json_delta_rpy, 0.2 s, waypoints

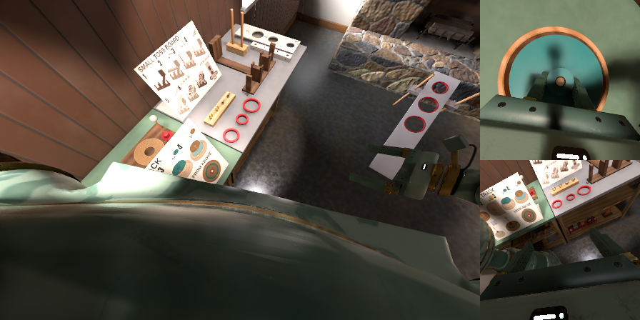R 318 -280 334, 36 73 -58, 87 -49 -7, 110. L -296 517 94, -13 50 -86, 97 26 0, 47. Base. Camera 78 13 737, 39 9 -92, 22 -97 0

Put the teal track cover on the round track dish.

{"left": {"position": {"x": 0.1, "y": -0.4, "z": -4.2}, "grip": 0.33}, "base": {"forward": 0.1, "left": -0.1, "turn_left": 0.0}}
